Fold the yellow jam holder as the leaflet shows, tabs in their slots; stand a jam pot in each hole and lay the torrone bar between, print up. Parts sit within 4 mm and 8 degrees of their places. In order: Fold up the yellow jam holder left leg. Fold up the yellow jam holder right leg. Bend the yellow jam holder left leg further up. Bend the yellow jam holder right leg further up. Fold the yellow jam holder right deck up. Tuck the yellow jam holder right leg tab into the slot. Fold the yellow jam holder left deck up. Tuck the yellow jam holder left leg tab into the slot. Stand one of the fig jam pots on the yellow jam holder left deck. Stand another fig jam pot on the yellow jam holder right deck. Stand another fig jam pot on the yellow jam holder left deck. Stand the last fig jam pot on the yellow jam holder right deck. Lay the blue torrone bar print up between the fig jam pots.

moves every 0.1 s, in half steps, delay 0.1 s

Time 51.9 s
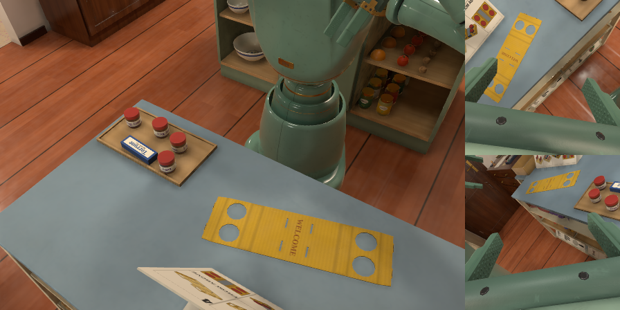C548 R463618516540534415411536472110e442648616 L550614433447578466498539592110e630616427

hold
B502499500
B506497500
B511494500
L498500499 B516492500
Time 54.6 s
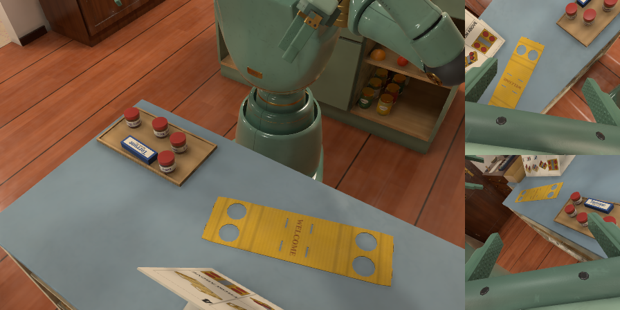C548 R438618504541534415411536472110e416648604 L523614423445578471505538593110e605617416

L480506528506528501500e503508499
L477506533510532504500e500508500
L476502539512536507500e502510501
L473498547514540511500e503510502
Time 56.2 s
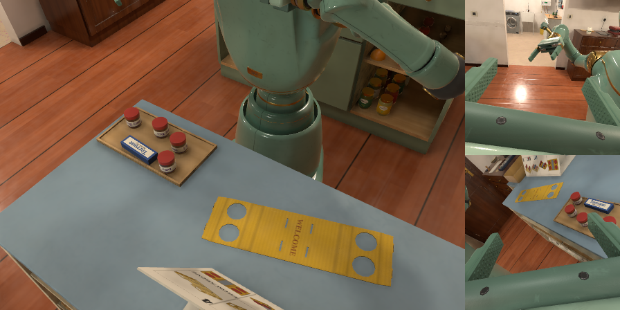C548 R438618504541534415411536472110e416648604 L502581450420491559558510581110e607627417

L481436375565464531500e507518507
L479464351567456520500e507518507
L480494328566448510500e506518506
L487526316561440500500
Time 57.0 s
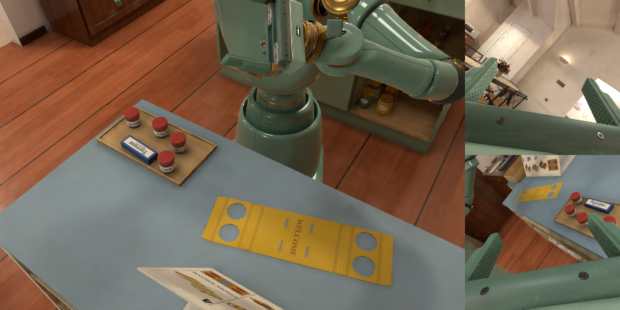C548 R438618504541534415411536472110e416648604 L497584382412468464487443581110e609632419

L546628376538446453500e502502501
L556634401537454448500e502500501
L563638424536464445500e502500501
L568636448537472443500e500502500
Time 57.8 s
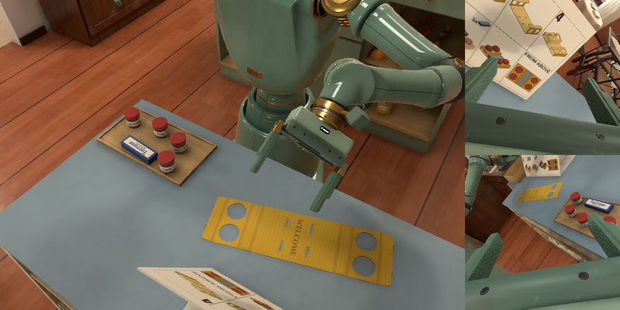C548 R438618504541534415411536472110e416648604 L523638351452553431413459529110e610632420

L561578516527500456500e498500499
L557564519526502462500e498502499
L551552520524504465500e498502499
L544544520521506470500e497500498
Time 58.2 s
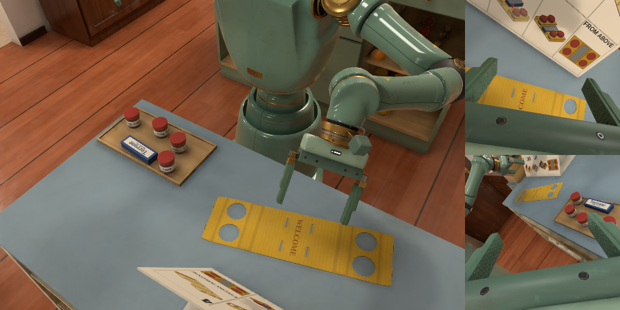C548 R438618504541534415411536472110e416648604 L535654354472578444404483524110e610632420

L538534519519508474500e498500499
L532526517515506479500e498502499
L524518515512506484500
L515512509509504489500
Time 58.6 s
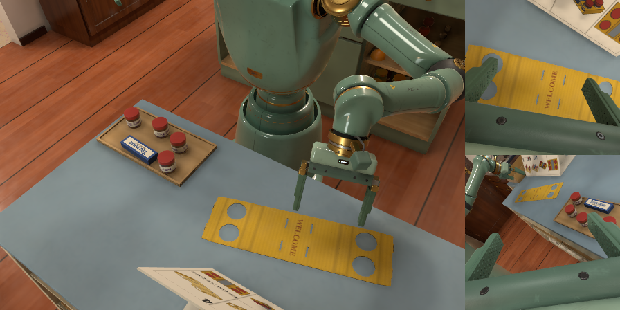C548 R438618504541534415411536472110e416648604 L543661358484588455404497528110e610632420

L510506506504502493500
L505502503
hold
hold
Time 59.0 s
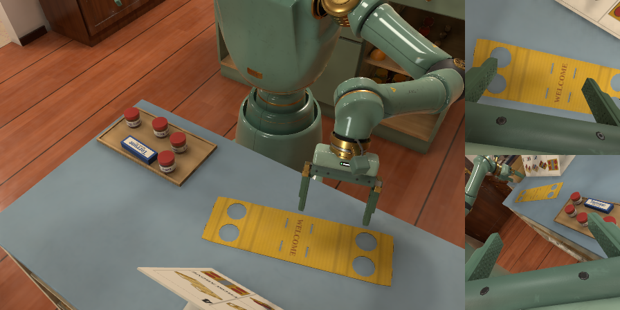C548 R438618504541534415411536472110e416648604 L545662359487590458404500529110e610632420

L526528495514500497493
L553558490528500493486
L566568489532500494500
L566566489532500494493
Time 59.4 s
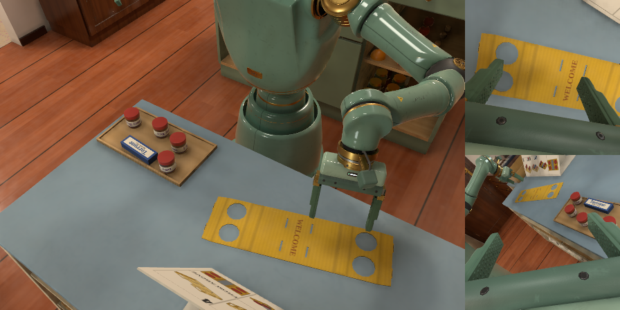C548 R438618504541534415411536472110e416648604 L552670357490595470404499529096e611633421

L565566491531500491500
L560568490531502491495
L555570491528500493500
L544566494520500494500
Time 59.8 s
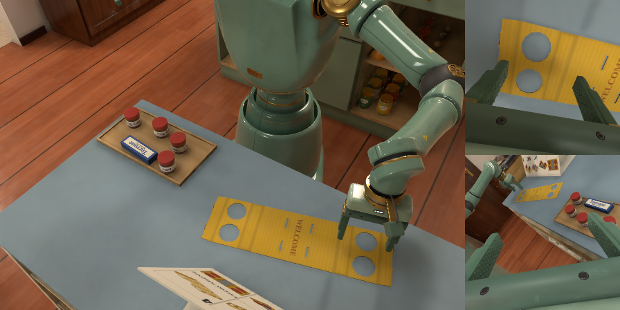C548 R438618504540534415411536472110e416648604 L566685355495600494404497530084e606637419

L525542497510500495500
hold
L502498501
L502498501500500500500
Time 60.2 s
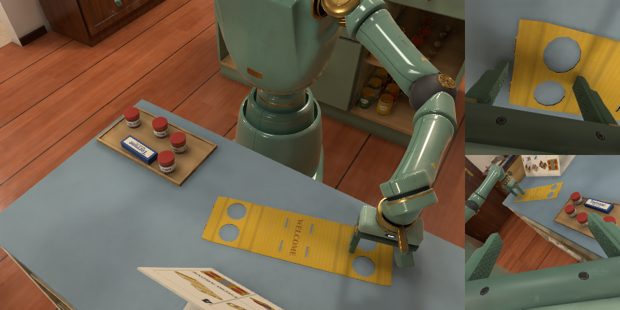C548 R438618504541534415411536472110e416648604 L570693354498600501404498529084e604639418

hold
hold
hold
hold
L500498500
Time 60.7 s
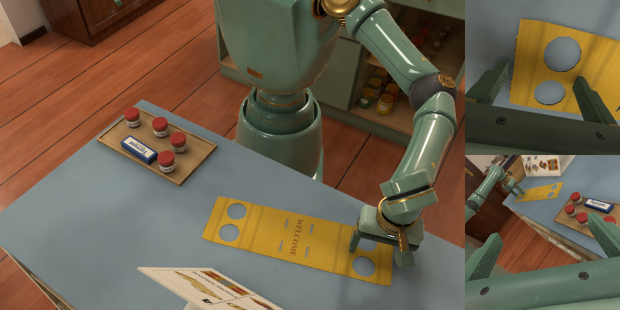C548 R438618504541534415411536472110e416648604 L570692354498600501404498529084e604639418

hold
hold
L499498502
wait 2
L500512500
L498522499
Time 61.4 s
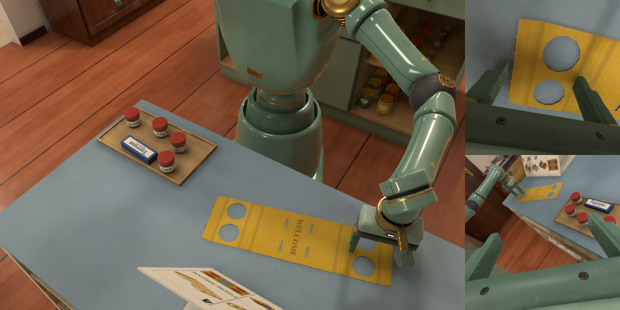C548 R438618504541534415411536472110e416648604 L570692354498600501404498529084e604640418

L497518501
L499510502500500500494
L499512502501500503500
L494514501501500506494
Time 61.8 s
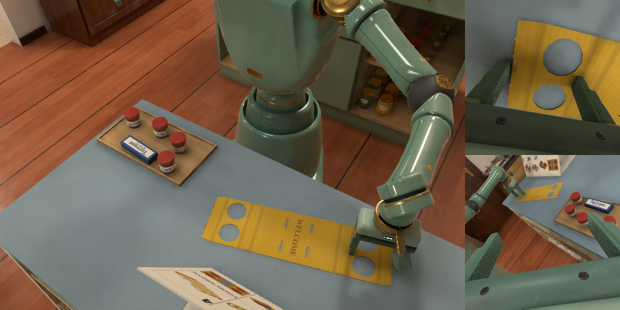C548 R438618505541534415411536472110e416648604 L570695354499600500404499529078e603640418

L494520501
L494524501
L494526501
hold
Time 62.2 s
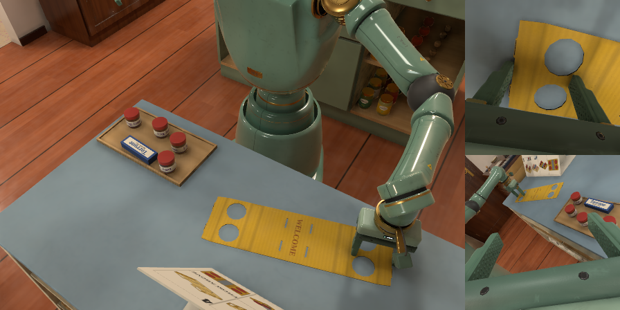C548 R438618505541533415411536472110e416648604 L570695354499600500404499529072e603640418

hold
L497522501501500498494
L500520500498500492500
L500516500496500488500
L501516498496500483500
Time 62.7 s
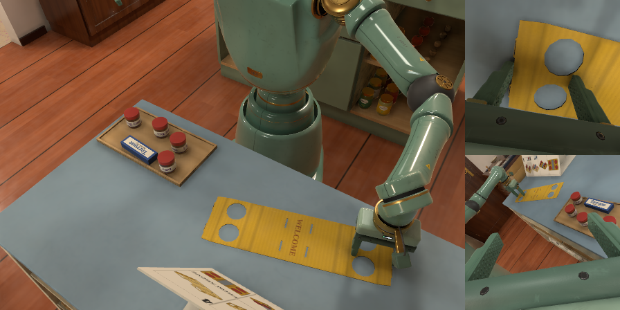C548 R438618505541533415411536472110e416648604 L570695354501600499404502529071e603640418

L500514500495500478504
L503512499494500475504
L506514499496500483504
L507516497499500490504
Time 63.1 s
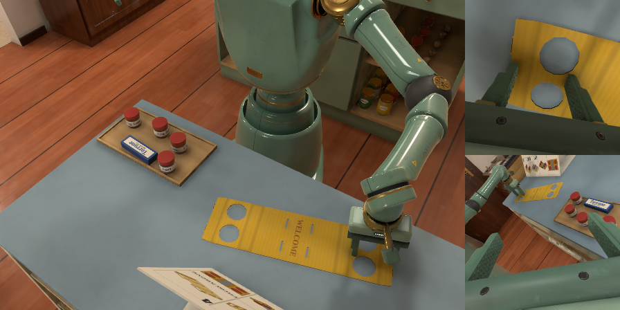C548 R438618505540533415411536472110e416648604 L569694354512599496405513529059e601640417

hold
hold
L508504498497500493514
L508490498
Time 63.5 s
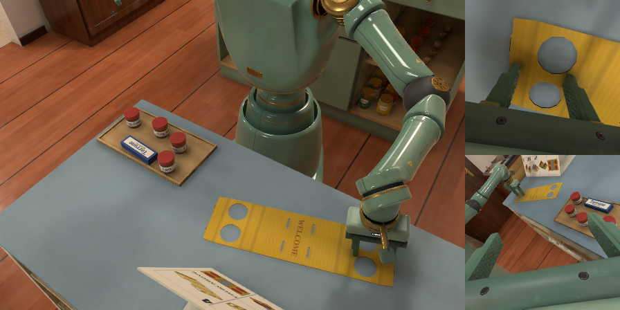C548 R438618505541533415411536472110e416648604 L569694354513599496405514529055e601640417

L504480500499500497496
L505474503500500500482
L518484513501500506500
L530496523505498515497
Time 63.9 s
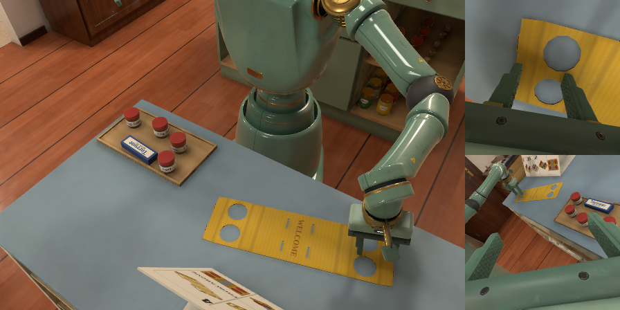C548 R438618504541534415411536472110e416648604 L571690354514599496405514529051e604638418

L537504528506498520500
L535504527506500520500
L520500517503500514500
hold
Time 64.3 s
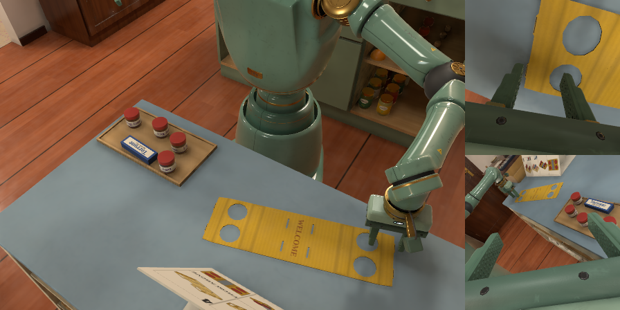C548 R438617504541534415411536472110e416648604 L578690360501600500404501529048e614633423

hold
hold
L501514503500500500497
L502526504
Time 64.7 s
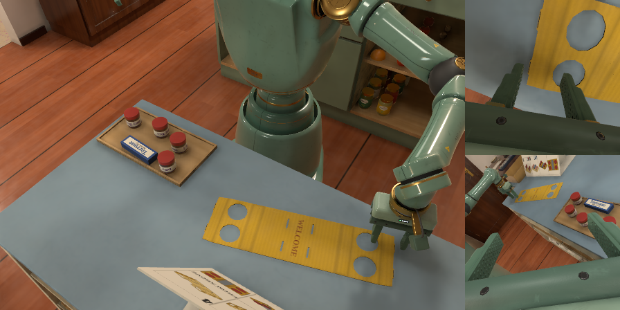C548 R438618504541534415411536472110e416648604 L578690360499600500404499529047e614633423

L502526504
L502518501
hold
L500504500
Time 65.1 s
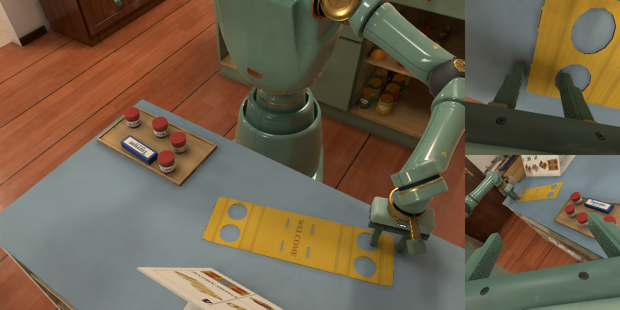C548 R438617504541534415411536472110e416648604 L579695361499600500404499529045e614634423

hold
L500504500500500500495
hold
L499504502500500500495
hold
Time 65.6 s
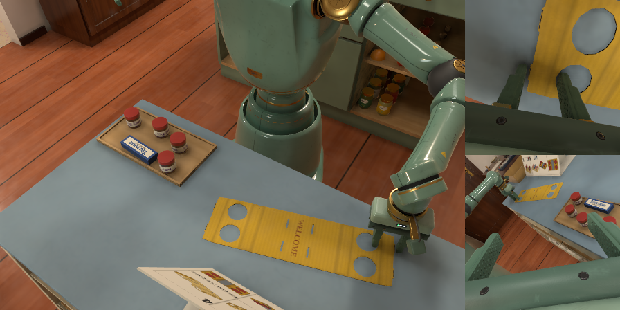C548 R438618504541534415411536472110e416648604 L579695360500600500404500529036e614634423

L499504502502500501495
hold
L497502501499500494495
L496498502494500480500
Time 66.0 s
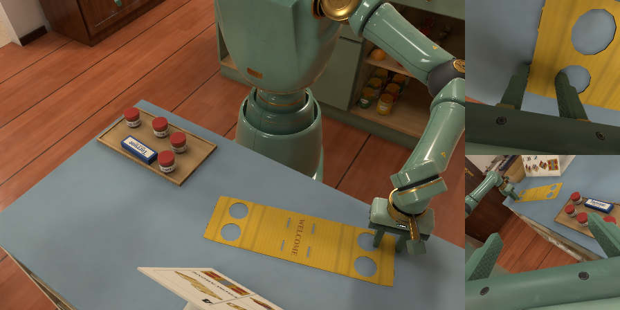C548 R438618504541534415411536472110e416648604 L579695360501600500404501529035e613635423

L498496503491500469500
L498494503490500463500
L499496502492500464500
L497496501490500466505
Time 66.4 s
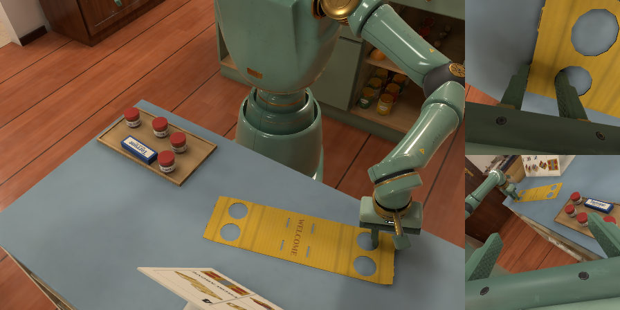C548 R438618504540534415411536472110e416648604 L578693361524597493407525528035e609637421

L497496501492500474515
L500500500496500488500
L497502501
hold
